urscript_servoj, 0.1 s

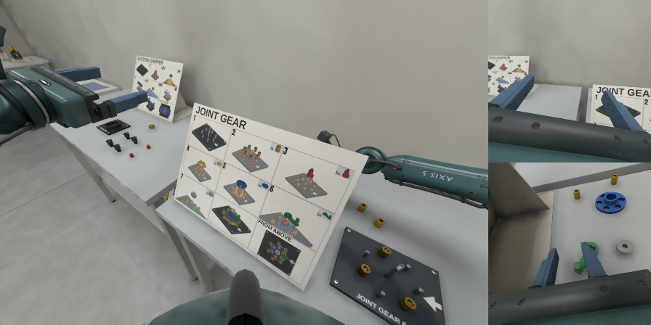R joints 81 60 -96 106 -71 27 -33, 517 -141 917, 39 71 -58, 88 -48 0, 38. L joints 27 77 -5 135 -129 40 26, 482 256 1191, 92 -38 -7, -38 -88 -27, 110. Torso joints 358. Base. Camera 115 0 1296, 77 0 -64, 1 -100 0
servoj([1.4120, 1.0496, -1.6767, 1.8418, -1.2394, 0.4659, -0.5806]) # right
rq_move(167) # right
servoj([0.4785, 1.3406, -0.0824, 2.3508, -2.2553, 0.6914, 0.4572]) # left
rq_move(0) # left
set_torso([0.358])
set_base([0.000, 0.000, 0.0000])

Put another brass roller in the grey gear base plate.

servoj([1.3995, 0.8757, -1.6456, 1.6653, -1.2211, 0.4884, -0.5892]) # right
servoj([0.4781, 1.3407, -0.0827, 2.3501, -2.2545, 0.6896, 0.4561]) # left
set_base([0.000, 0.000, -0.0001])
